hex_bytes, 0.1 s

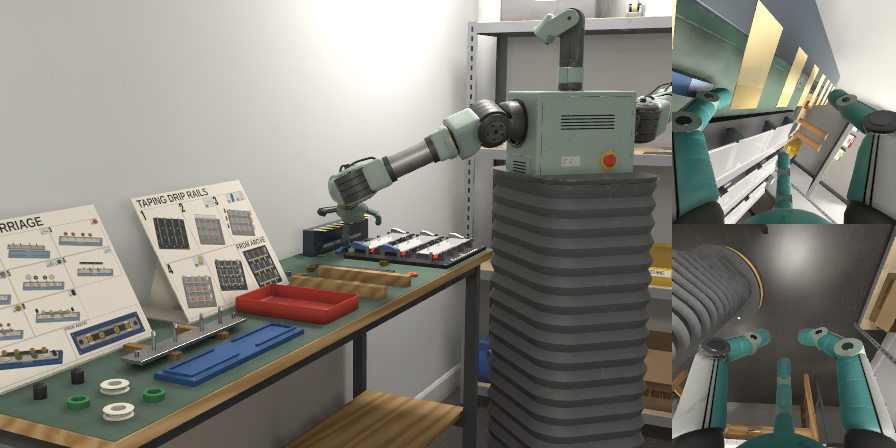R 759 387 2721, 2 100 -6, 86 2 51, 37, tips 0 -27 146, 23 14 147, -23 13 146. L 66 439 2704, 19 59 78, -56 -59 58, 114, tips 0 63 147, 60 -37 146, -54 -31 147. Base. Camera 505, 0 16 99, 100 0 0

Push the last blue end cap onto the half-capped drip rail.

800800800800800800BCB8008008008008008008008008008008008008008008002E68008008007F180C800800800800800800800
